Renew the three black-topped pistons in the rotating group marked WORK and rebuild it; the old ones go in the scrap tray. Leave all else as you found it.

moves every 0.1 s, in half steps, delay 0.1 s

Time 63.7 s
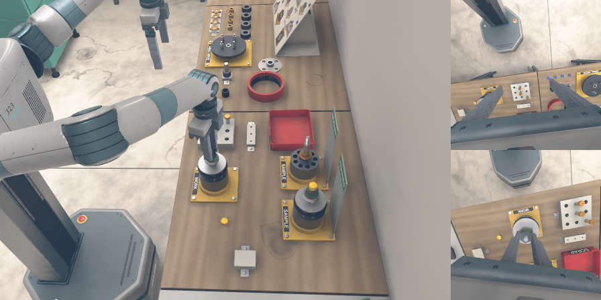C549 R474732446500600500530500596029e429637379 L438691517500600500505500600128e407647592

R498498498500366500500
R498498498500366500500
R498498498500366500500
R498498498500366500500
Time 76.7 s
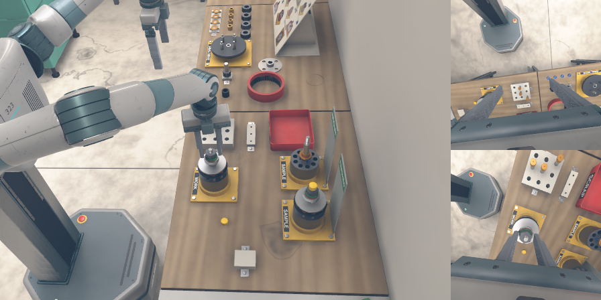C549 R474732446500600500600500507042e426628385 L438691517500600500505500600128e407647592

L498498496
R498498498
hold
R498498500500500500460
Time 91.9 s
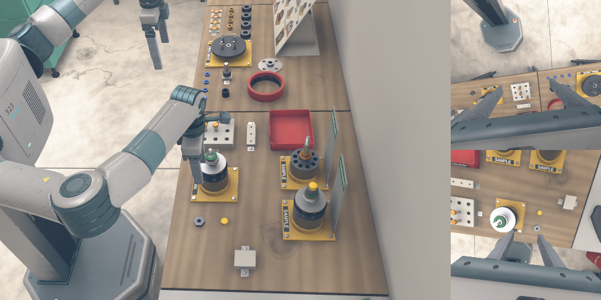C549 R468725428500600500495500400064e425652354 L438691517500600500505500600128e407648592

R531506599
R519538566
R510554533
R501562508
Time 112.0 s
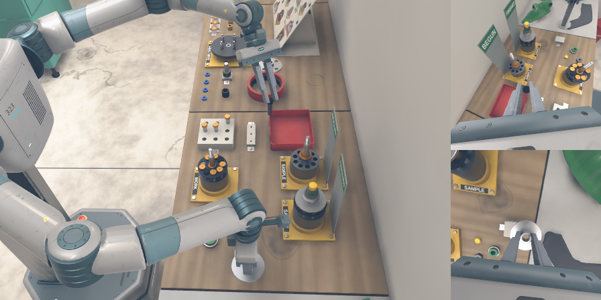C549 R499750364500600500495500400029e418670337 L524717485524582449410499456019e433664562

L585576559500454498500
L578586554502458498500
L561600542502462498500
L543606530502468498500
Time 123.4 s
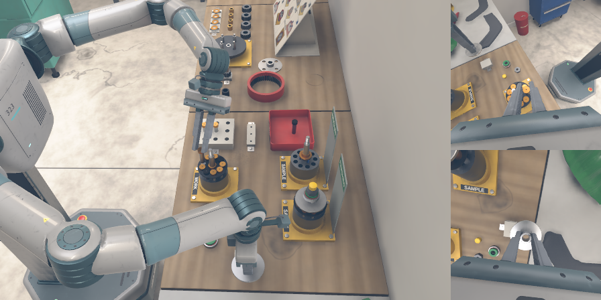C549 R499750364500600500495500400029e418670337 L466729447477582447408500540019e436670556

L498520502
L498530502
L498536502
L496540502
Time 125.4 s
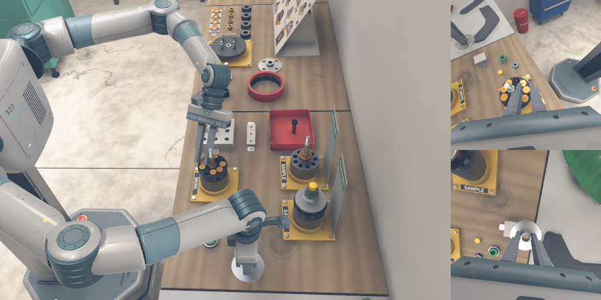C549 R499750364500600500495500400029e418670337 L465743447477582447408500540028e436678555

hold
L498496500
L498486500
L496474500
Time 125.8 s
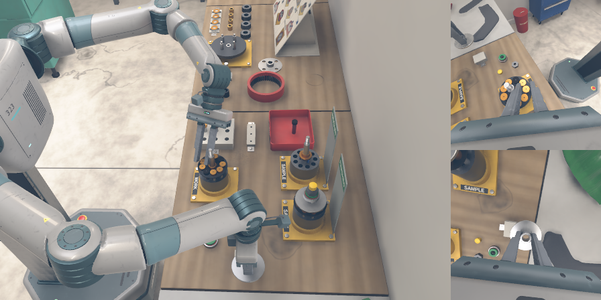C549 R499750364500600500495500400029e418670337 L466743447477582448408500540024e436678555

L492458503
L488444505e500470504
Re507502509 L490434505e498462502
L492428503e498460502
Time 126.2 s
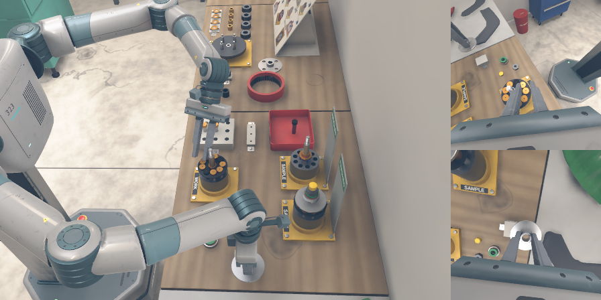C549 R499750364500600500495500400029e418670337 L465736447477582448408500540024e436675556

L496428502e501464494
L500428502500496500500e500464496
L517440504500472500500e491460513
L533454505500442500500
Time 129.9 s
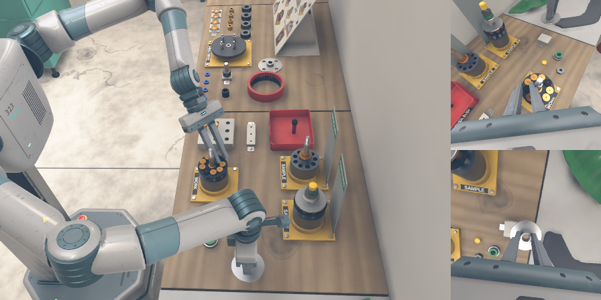C549 R499750364500600500495500400029e418670337 L482743449534582454420500440019e435658556

L496460502
L498444502
L496426502e490456501
L496404504e486446503
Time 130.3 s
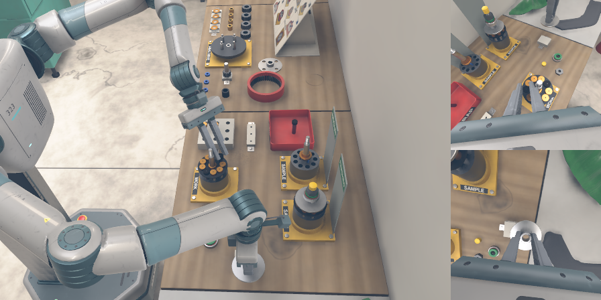C549 R499750364500600500495500400029e418670337 L482738449534582455420500440019e434655557

L496388504e482438504
L496386502e482442502
L496384500e480444502
L501388506e480448502
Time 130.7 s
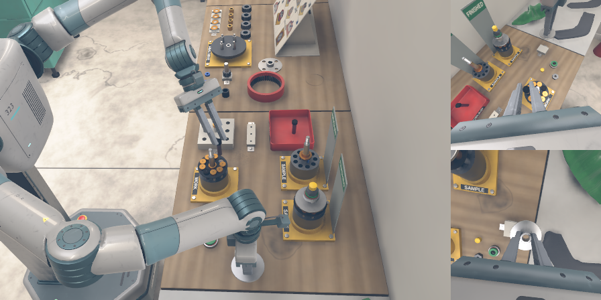C549 R499750364500600500495500400029e418670337 L482720449534582454420500440019e431645558

L523402524500498500500e483466510
L551428549500496498500e486488520
L578460570498494498500e493512525
L591490581498492500500
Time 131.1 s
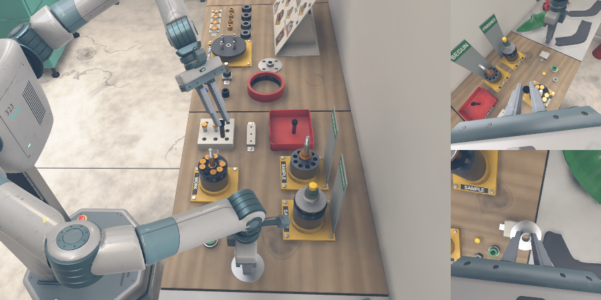C549 R499750364500600500495500400029e418670337 L487705453535582455421500439019e427637560

L596512586500490500500
L596526586500490500500
L594534585500490498500
L591542583500490498500
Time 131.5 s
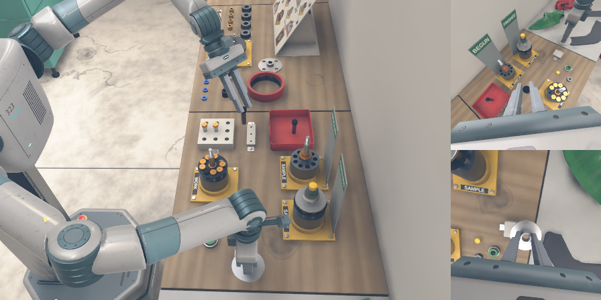C549 R499750365500600500495500400029e418670337 L503707467536582456424499435019e427642564

L589548579500488498500
L589556577500488498500
L584566573500488498500
L580574570502490498500
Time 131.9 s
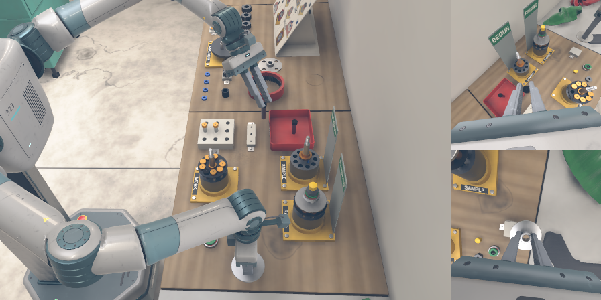C549 R499750364500600500495500400029e418670337 L519715480539582458428499431019e429651566

L571586565502490498500
L560594556502490498500e524566475
L547606543500490498500e520566476
L531610531
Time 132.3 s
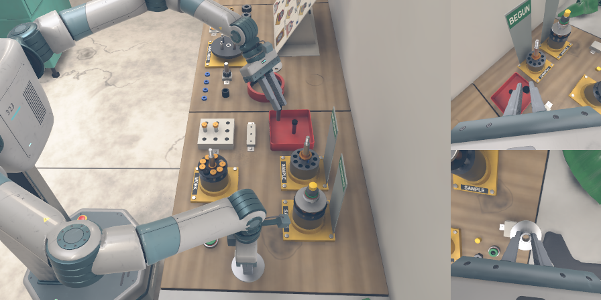C549 R499750364500600500495500400029e418670337 L532730490542582461432500427019e432662564

L516600518500496500500
L505582508
L498564502
L496554500
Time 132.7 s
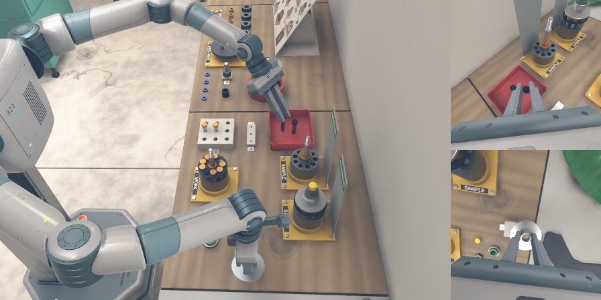C549 R499750365500600500495500400029e418670337 L535747493543582462434500425019e434671562

L496542500
L498530500
hold
L496506500
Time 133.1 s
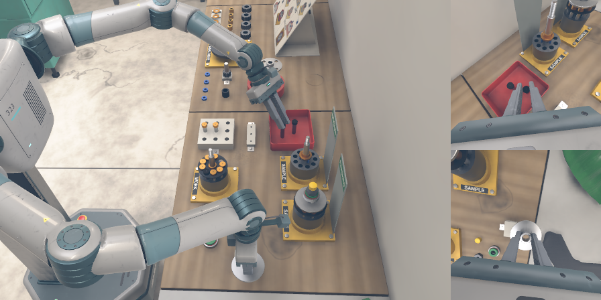C549 R499750364500600500495500400029e418670337 L535755493543582462434500425019e434676561

hold
hold
L496500500500500500511
hold
hold
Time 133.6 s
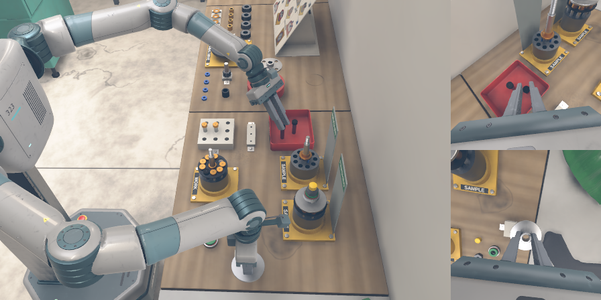C549 R499750364500600500495500400029e418670337 L535755493543582462434500425030e434677560

hold
L498488500
L498472500
L484448502
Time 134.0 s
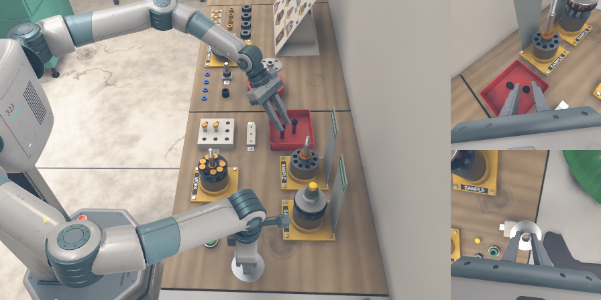C549 R499750364500600500495500400029e418670337 L535755493543582462434500425030e434677560

L456428503
L424422506500502498500
L396430509500506498500
L379450513500508500500e448446578
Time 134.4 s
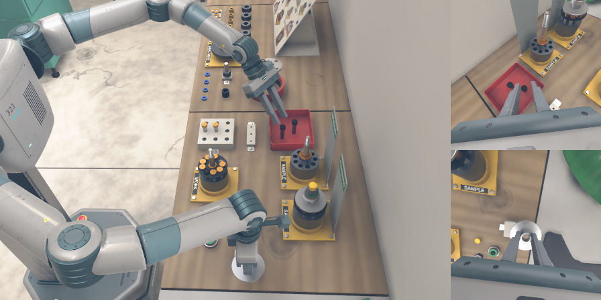C549 R499750364500600500495500400029e418670337 L530746494543582462434500425030e431670566

L369466512500508502500
L363480513500508502500
L360490511500508502500
L361498513
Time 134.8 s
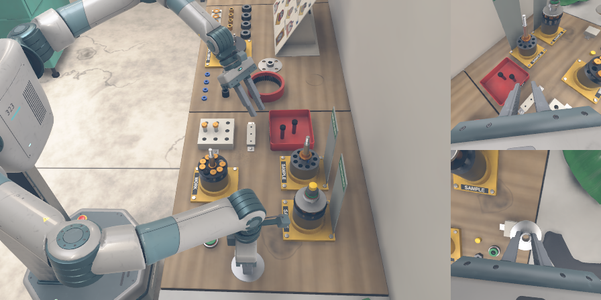C549 R499750365500600500495500400029e418670337 L510739496542582460431501428030e422661580

L361506513500506502500
L369522512500506502500e448508556
L382542509500506502500e457522547
L410554506498506502500e473526529
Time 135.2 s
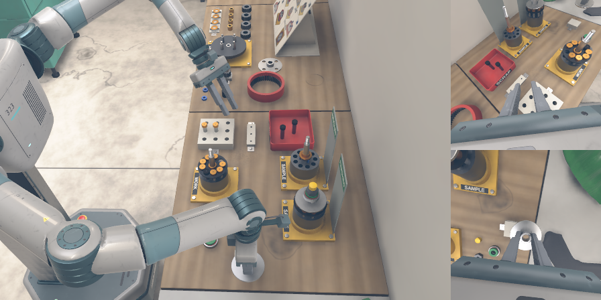C549 R499750365500600500495500400029e418670337 L487739498541582459428501430030e411660592

L446552502
L476538501
hold
hold
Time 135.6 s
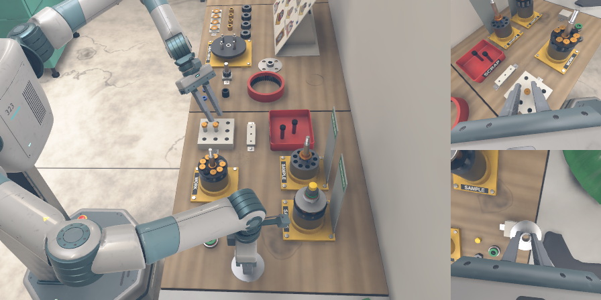C549 R499750365500600500495500400029e418670337 L476748499539582458427500432030e407664596

L496500500
hold
hold
L498512500
L498526500
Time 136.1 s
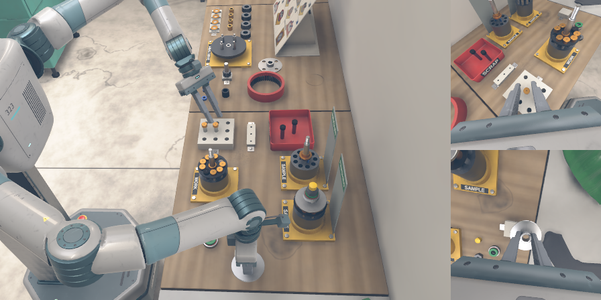C549 R499750365500600500495500400029e418670337 L476749499539582458427500432030e407665596

L498534500
L498530500
L498520500
hold
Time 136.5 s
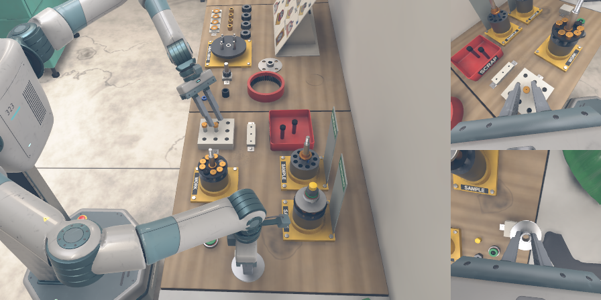C549 R499750365500600500495500400029e418670337 L476754499539582458427500432030e408668596

hold
hold
L496498500502500500470
hold
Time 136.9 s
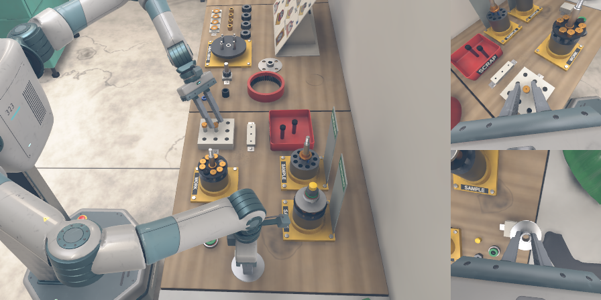C549 R499750365500600500495500400029e418670337 L476755499539582458427500432030e408669596

hold
hold
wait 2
L498486498
L498472498
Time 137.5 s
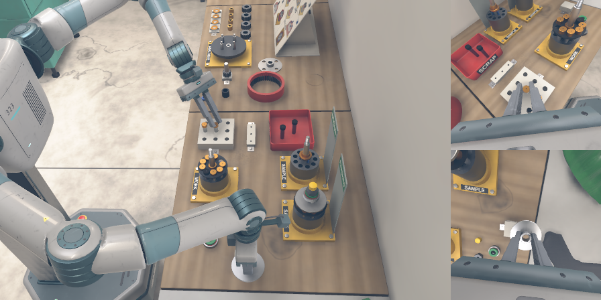C549 R499750365500600500495500400029e418670337 L476755500539582458427500432019e408668596

L498452498e496472502
L498436500e494464503
L498424500e490458505
L498414498e490456503
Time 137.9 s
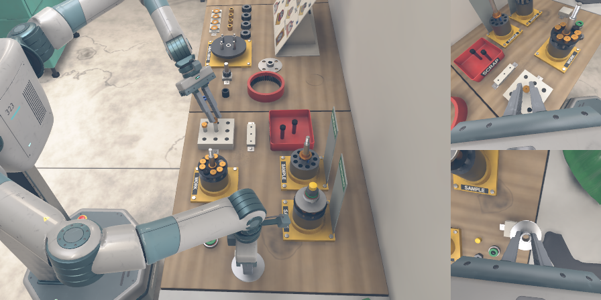C549 R499750365500600500495500400029e418670337 L476747499539582458427500432019e408665596

L499400488500502500500e495450494
L501386474500504500500e502442486
L503380451500506500500e517438470
L507384431500506500500e531438454
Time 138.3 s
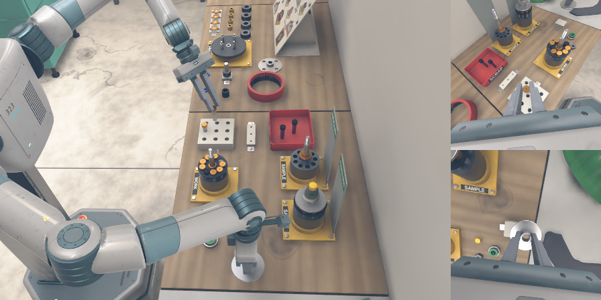C549 R499750365500600500495500400029e418670337 L476731497538582458426500433019e406657596

L509398411500506500500e548442437
L511410396500506500500e554446426
L510426386500506500500e559450415
L511434380500506498500e560456407
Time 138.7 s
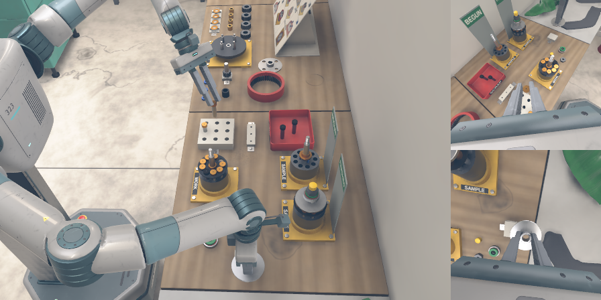C549 R499750365500600500495500400029e418670337 L478714482537582457424500436019e412646588

L513448374498506498500e562462399
L512460372498506498500
L513486378498506498500
L510512390500506498500
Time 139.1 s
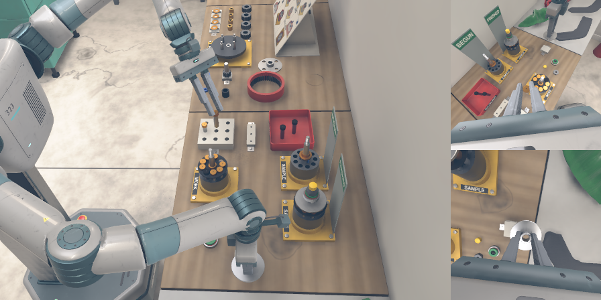C549 R499750364500600500495500400029e418670337 L481706461535582455421500438019e421639571

L506544427
L502566464e532532460
L499580492498500500500e522542484
L496584502e519546492
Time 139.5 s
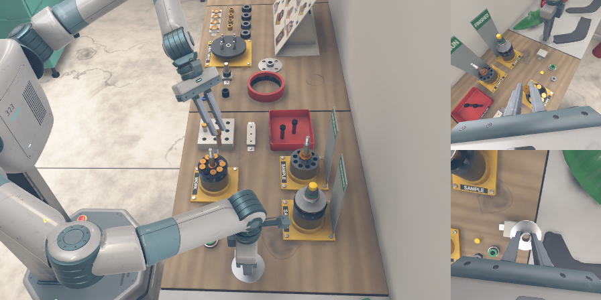C549 R499750364500600500495500400029e418670337 L482714449535582455420501440019e429640559

L496580504e517548494
L496570502
L496546500
hold
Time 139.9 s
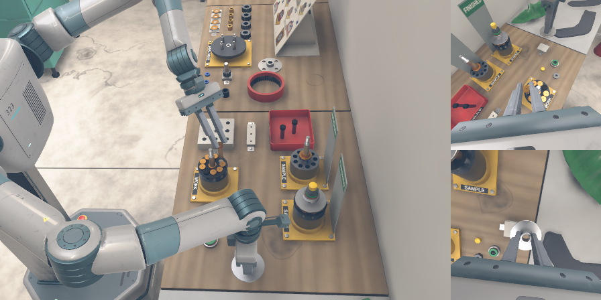C549 R499750364500600500495500400029e418670337 L482727449534582454420500440019e432647558

hold
hold
L496498502
hold
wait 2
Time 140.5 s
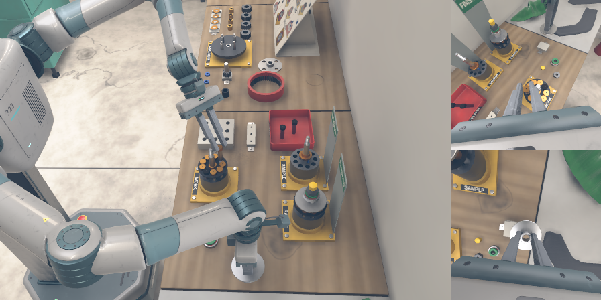C549 R499750364500600500495500400029e418670337 L482729449534582454420500440019e432649558

L496500500
L496504500
L496510500
L498520502
L498530502
